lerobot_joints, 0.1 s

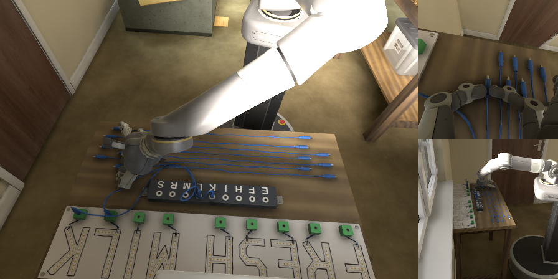R joints -26 75 -56 94 29 27 125, 650 -302 9, 10 -63 -77, -94 -32 14, 3, tips 0 -15 158, 30 124 157, 0 11 161, -30 125 157. Torso joints 767. Base. Camera 892 53 645, -54 -19 -82, -35 94 2
{"j1.pos": -25.9, "j2.pos": 75.0, "j3.pos": -55.9, "j4.pos": 93.7, "j5.pos": 28.6, "j6.pos": 27.0, "j7.pos": 124.8, "grip.pos": 2, "thumb_x.pos": 0.0, "thumb_y.pos": -15.3, "thumb_z.pos": 157.9, "index_x.pos": 30.3, "index_y.pos": 124.4, "index_z.pos": 156.6, "middle_x.pos": 0.0, "middle_y.pos": 11.5, "middle_z.pos": 160.8, "ring_x.pos": -30.3, "ring_y.pos": 124.8, "ring_z.pos": 156.9, "t1.pos": 767.2, "forward.pos": 0.0, "left.pos": 0.0, "turn_left.pos": 0.0}

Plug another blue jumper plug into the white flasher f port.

{"j1.pos": -26.2, "j2.pos": 74.5, "j3.pos": -56.3, "j4.pos": 94.1, "j5.pos": 28.3, "j6.pos": 27.5, "j7.pos": 124.5, "grip.pos": 0, "thumb_x.pos": 0.0, "thumb_y.pos": 3.7, "thumb_z.pos": 144.9, "index_x.pos": 30.3, "index_y.pos": 119.4, "index_z.pos": 161.6, "middle_x.pos": 0.0, "middle_y.pos": -20.5, "middle_z.pos": 135.8, "ring_x.pos": -30.3, "ring_y.pos": 117.8, "ring_z.pos": 162.9, "t1.pos": 767.0, "forward.pos": 0.0, "left.pos": 0.0, "turn_left.pos": 0.0}
